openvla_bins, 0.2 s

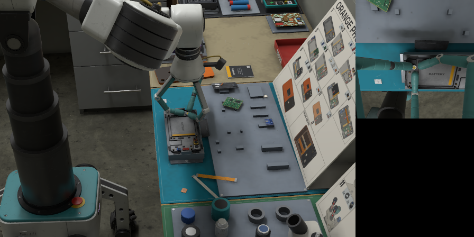R 25 5 1536, 1 78 63, -42 57 -71, 13, tips 0 -11 166, 11 7 167, -11 7 167. Base. Camera 958, 0 -78 -62

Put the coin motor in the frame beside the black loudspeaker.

128 126 126 128 128 128 22 128 128 129 128 128 128 128 128 128 128 128 128
